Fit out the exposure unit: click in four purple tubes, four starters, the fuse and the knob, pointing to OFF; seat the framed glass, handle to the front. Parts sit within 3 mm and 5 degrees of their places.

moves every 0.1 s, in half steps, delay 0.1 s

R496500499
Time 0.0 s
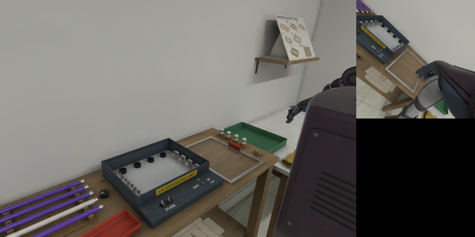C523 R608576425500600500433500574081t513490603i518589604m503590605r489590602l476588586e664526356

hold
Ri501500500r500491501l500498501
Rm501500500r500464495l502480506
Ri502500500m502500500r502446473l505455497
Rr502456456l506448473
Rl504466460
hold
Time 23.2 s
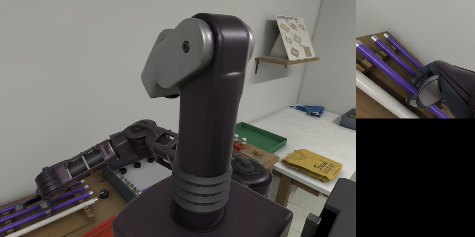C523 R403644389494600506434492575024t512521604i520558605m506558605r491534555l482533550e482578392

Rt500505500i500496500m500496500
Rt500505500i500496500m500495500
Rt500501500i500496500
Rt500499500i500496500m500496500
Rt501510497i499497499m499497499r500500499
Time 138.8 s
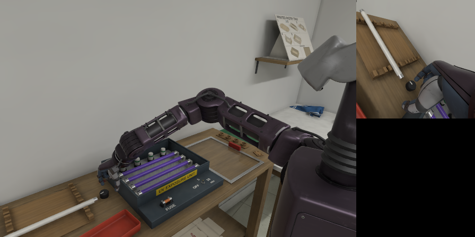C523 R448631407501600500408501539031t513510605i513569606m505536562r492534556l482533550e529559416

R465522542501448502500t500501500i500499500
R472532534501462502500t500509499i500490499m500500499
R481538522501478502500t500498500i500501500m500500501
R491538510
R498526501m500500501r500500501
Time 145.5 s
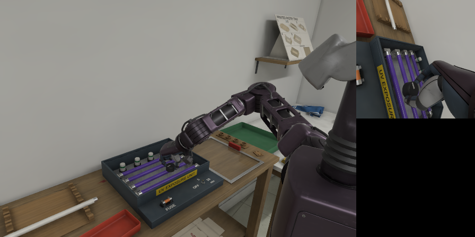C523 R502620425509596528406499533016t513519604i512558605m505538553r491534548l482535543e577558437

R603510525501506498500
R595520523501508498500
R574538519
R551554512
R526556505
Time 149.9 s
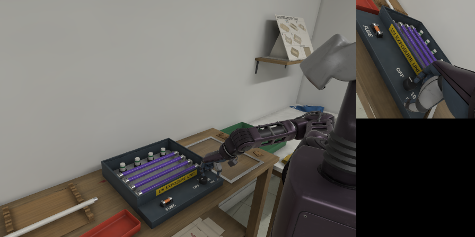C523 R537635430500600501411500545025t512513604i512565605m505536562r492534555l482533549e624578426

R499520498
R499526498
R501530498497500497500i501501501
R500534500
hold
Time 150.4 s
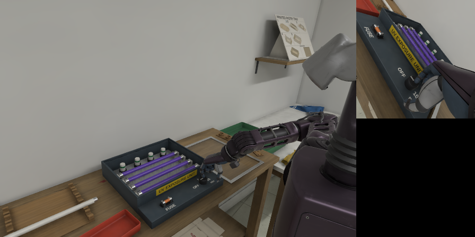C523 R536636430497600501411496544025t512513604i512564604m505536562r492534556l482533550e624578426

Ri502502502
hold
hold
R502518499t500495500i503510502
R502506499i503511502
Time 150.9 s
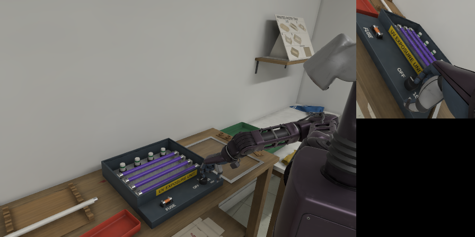C523 R536636430496600502411495545024t512513604i512563604m505536562r492534556l482533550e624578425

R499498498i503512502
R497486497i502511501
R497470497i501508500
R499456498i498498499
R499456498i498495499
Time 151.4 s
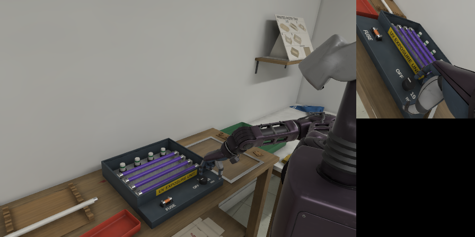C523 R537631430499600500411500545036t512508604i515577606m505536562r492534556l482533550e625578425

R499464498i498494499
R498480499
hold
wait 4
R496502499
hold
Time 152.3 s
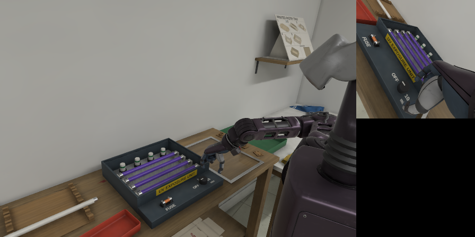C523 R537625430500600500411500545033t512508604i513570605m505536562r492534556l482533550e625577425

hold
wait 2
Rt500498501i500503501m500500504r500500501
Rt500493501i502509501m499505519r500498510l500499503
Rt500486500i504514500m498524537r499508532l500499521
Rt501485498i505515498m498544537r497533545l497519538
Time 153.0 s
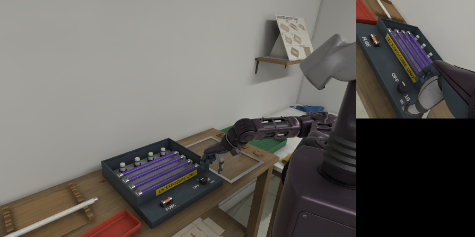C523 R537626430500600500411500545041t512504605i514576606m505537574r492532562l482532552e625577425

Rt501488498m499544523r498555535l493548534
Rm500532507r499544516l493550517
Rm500516501r500524501l496533500
Rr500511498l500514495
Rm500503500l501506497
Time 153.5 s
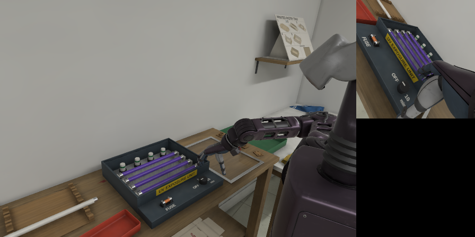C523 R537626430500600500411500545081t513489603i518589604m503587606r490583604l476580590e625577425

R499494498r500505499
R499480498e502484499
R499464498e502466499
R499452498e502454499
R499444498e502452499
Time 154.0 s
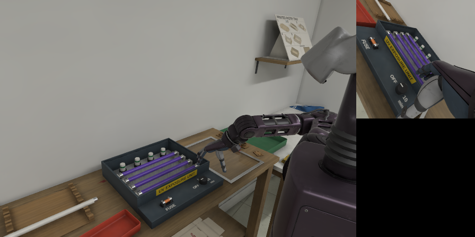C523 R536621430500600500411500545081t513489603i518589604m503590606r489590602l477585587e625574425

R500446500e502452499
R498454499e502456499
R499458498e502458499
R499456498e502456499
R499462498e502454499
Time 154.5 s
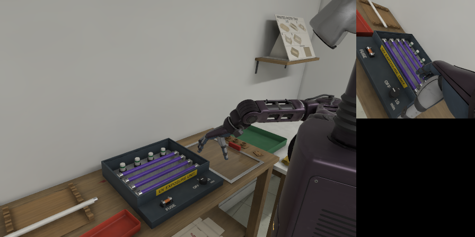C523 R537608430500600500411500545081t513489603i518589604m503590606r489590602l477586587e625562425

R499476498e500464500
R498492499
hold
hold
hold
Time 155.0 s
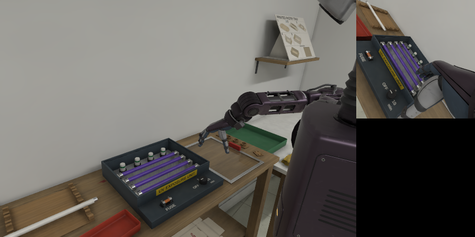C523 R537603430500600500411500545081t513489603i518589604m503590606r489590602l477586587e625555425

hold
B500498500
B500493498
B500486496
B501478494
B501470492
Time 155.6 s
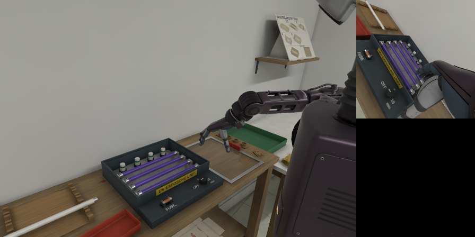C523 R538603432500600500411500545081t513489603i518589604m503590606r489590602l477586587e627555427

B501463489
B501457487
B502453486
B501449485
B501445484
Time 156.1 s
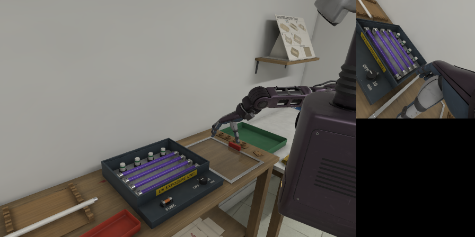C523 R553603453500600500413500549081t513489603i518589604m503590606r489590602l477586587e640555443

B501442484
B502442484
B502442483
B501444483
B501446484
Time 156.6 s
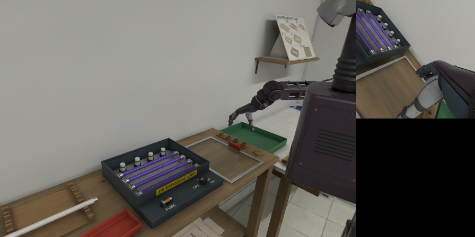C523 R575603481500600500416500554081t513489603i518589604m503590606r489590602l477586587e662555467

B501449486
B501453487
B501458488
B501465490
B501473492
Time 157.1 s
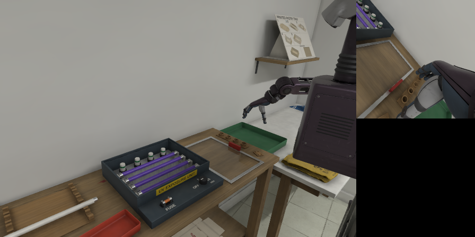C523 R598603507500600500419500559081t513489603i518589604m503590606r489590602l477586587e685555488

B501480494
B501487496
hold
hold
hold
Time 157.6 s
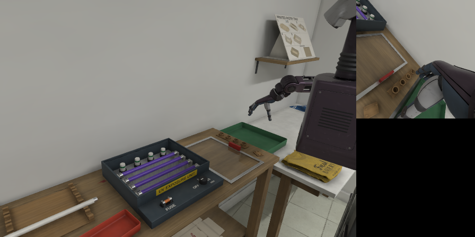C523 R604603513500600500420500560081t513489603i518589604m503590606r489590602l477586587e689555492

hold
hold
hold
hold
hold
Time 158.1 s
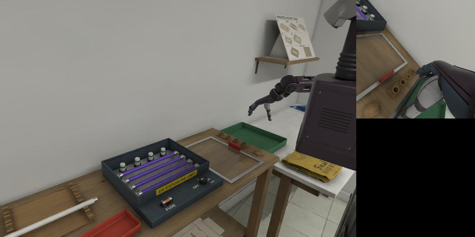C523 R604603513500600500420500560081t513489603i518589604m503590606r489590602l477586587e690555492

R490510499499484504500t500505501i500493501m500494499r500494500l500488505
R480522498500468506500t500512501i500484501m500488499r500488500l500476505
R471536498499452510500t499516501i500485501m500488500r500488500
R467542499499442512500t499513500i500488500m500487500r500489500
R463544500498436514500t500512500i500488500m500487500r500488500
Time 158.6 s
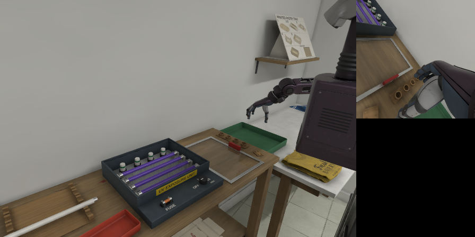C523 R600609513495600498407496537061t513502604i518574605m503578605r489578602l477563592e687554494

R462546502498434514500t500513500i500488500m500488500r500488500
R462546502500436515500t500512500i500493500m500488500r500488500
R464544502500438515500t500505500i500495500m500495500r500495500
R462544502500436515500t500503500i500497500m500495500r500495500
R460544501499434516500t500502500m500499500r500497500
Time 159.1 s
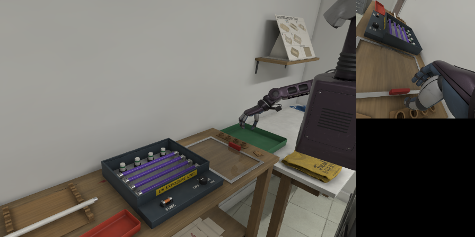C523 R591620513487599492402486487033t512517604i518562605m503562605r490563602l477562592e676553503

R459544499499434516500t501515497i500492498m500496499r500497500
R459542499499434516500t500505499i500497499m500499500e409546528
R467540499498442514500t500499500i500501500e418556518
R478538498499454512500e433556508
R485536500500472506500i500503501e454546501
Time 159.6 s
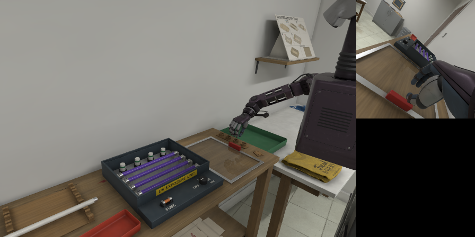C523 R581632514481596479430472434024t513522604i518557605m503560605r490560602l477562592e650564512

R492536498501488502500e474538497
R497524497
R499508498
hold
hold
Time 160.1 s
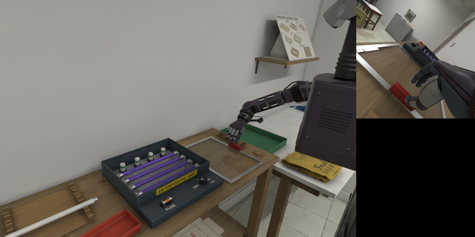C523 R579638514481596478437471428028t513519604i518559605m503560605r490560602l477562592e647569511

hold
hold
R501498498
R501496498
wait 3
R499516498
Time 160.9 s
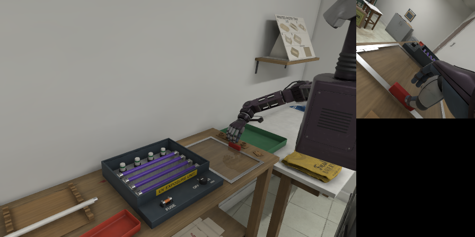C523 R579638514481596478437471428028t513519604i518559605m503560605r490560602l477562592e647569511

R497532497e490528493
R497536497e490534491
R501530498
R501516498
hold
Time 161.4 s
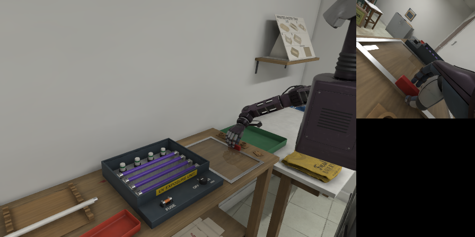C523 R579645514481596478437471428028t513519604i518559605m503560605r490560602l477562592e645574510

hold
Rt500504500i500494500m500495500r500495500l500495500
hold
Rt500504500i500494500m500495500r500495500l500495500
Rt500503500i500494500m500495500r500494500l500495500
Rt500503500i500494500m500495500r500495500l500495500
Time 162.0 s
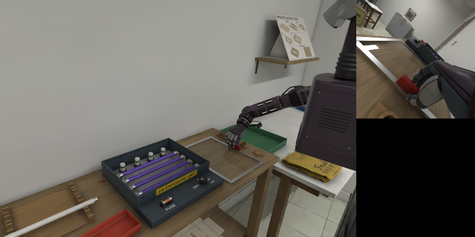C523 R579645514481596478437471428018t513523604i518553606m503555605r490555602l477556592e645575510

Rt500503500i500494500m500495500r500494500l500495500
Rt500504500i500494499m500495500r500494500l500495500
Rt500499500i500498499m500495500r500494500l500495500
Rm500495500r500494500l501495500
R501500498m500495500l501495500
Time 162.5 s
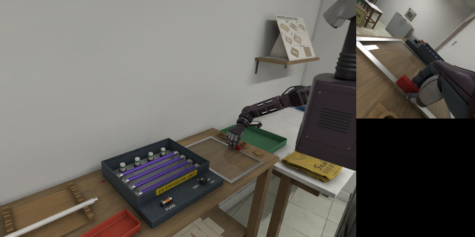C523 R579645514481596478437471428011t513524605i518548606m503547605r489546603l476549592e645575510

Rt501510498i499495499m500498499r500498499l500495500
Rt503527490i499486495m501495497r501496498l500497500
Rt505540478i498479489m501491493r501494497l501498499
Rt506541474i498476487m501488493r501493497l502496499
R501496496t506541474i497475486m501487492
R499484496501500498500t505540475m501487493r501492496l503496499
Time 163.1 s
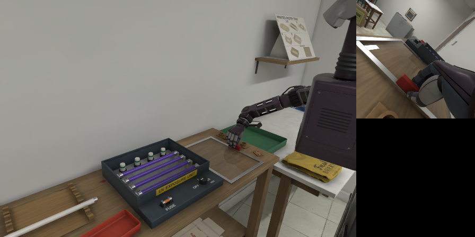C523 R579645514481596478437471428006t514528604i518547605m503546605r489545603l476545592e645575510

R497466495501500496500
R493444494504498495500l504497499
R490426491506498493500
R485414485507496491500
R482410482505496491500
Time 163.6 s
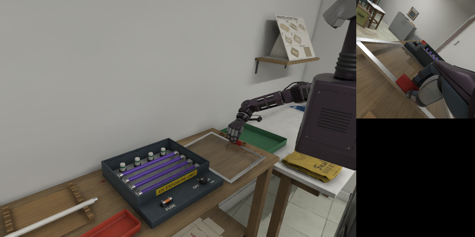C523 R578636513486597481437476426006t514528604i518548606m505546605r489545603l476542592e647569511

R484406483504498495500t503539476i497473485m499485492r502491496
R489402488501498498500
R496404493t502537477i497470483m500484490r502490495e512462503
R499406496497500503500e510464503
R501418496
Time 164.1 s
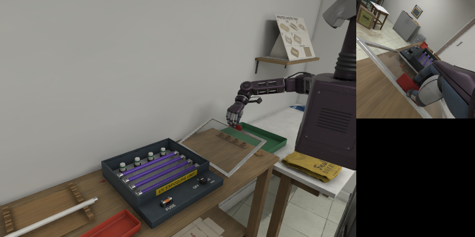C523 R575610510493599485438483423006t515530603i518550606m502546606r489545603l477541591e650557513

R501430496
R501450496497500503500
R499466496
R499480496
Rt501537478r502490495l504500499
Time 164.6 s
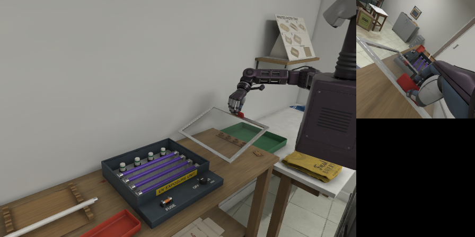C523 R575597510493599485438484424006t515529603i518550606m501546606r489544603l476540591e651554513

hold
hold
R501494496496500505500t500537478r503490495l504502500
B499501499
R501494496496500505500 B493505495
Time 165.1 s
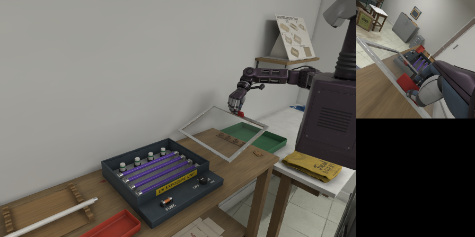C523 R575597510493599485438483424006t515529603i518550606m501546606r488544603l477541591e651554513

R501494496496500505500t499537478l503502500 B483513488
B471521480
B461529473
B455533469
R502492494496500505500m503484489l504503500 B453535468
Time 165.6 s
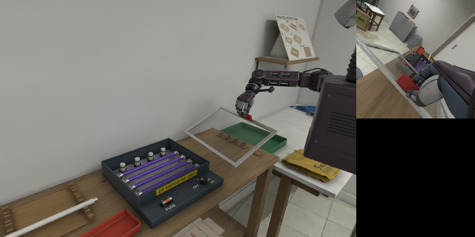C523 R585597500491598485434482427006t515529603i518550606m501546606r490545603l476542591e662554497

B456533469
Rt499536479 B462529473
R497498503t498536479l503503500 B471522479
B482513487
hold
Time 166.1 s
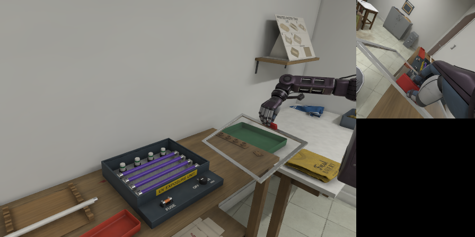C523 R604597474488598486426482435007t514529603i518550606m504547606r489546604l478546591e680554464

hold
Rr502487493l501501500
hold
hold
Rt499536480l499501500
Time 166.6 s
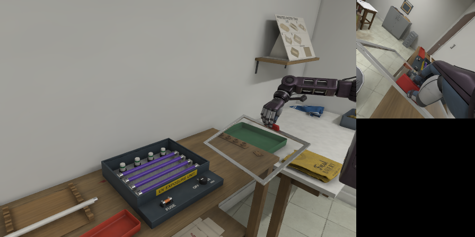C523 R604598476489598485426482436007t513529603i518550606m504547606r490546604l479547591e680554464

hold
hold
hold
hold
R491492489497506503500
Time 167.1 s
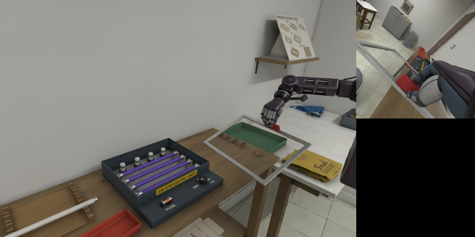C523 R604597475488598486426482435007t513529603i518550606m504547606r490546604l478548591e680554464

R478490483497512503500
R463488477496518505500
R452486472498524506500
R441486465499530504500
R431488459497534503500
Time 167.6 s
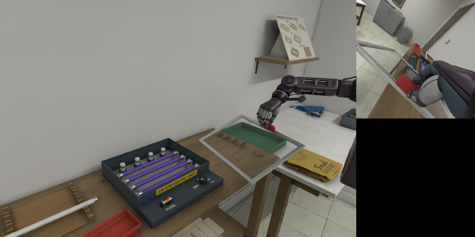C523 R595596471487598488417482447007t513529603i518549606m504547606r490546604l478548591e679554464

R423490455496536505500
R420490454498538506500
R416490453498538506500e450478515
R414490452498538506500e437474515
R412492452498538506500e430480513
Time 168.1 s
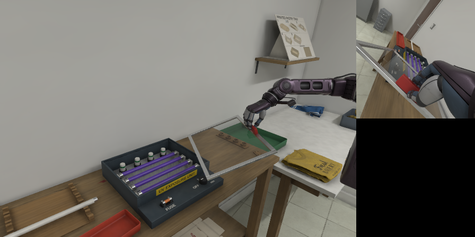C523 R577596461484598491405483474007t513529603i518549606m504547606r490546604l478548591e671551467

R410494451498538506500e414492511
R406496450500538506500
R404496452500538506500t500536480m501482488r501486492
R401496455500538506500
R398496456500538506500
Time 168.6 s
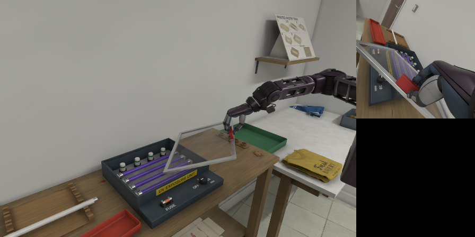C523 R551596448483598496402483510007t513529603i518549606m503547606r487546603l477548591e641550469

R398498458502538507500r506484492e377518471
R398500458502538507500
R397500460505538505500
R396500462505536505500t500537479r503487493
R402504464505534505500
